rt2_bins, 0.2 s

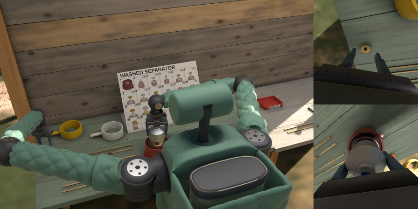R 608 0 154, 0 0 -100, -30 -95 0, 94. L 851 630 62, 1 0 -100, -38 -92 0, 56. Base. Camera -657 407 1199, 80 -26 -54, -32 -95 -2

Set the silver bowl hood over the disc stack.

0 128 128 113 128 128 128 59 128 128 128 128 128 128 126 128 128 128
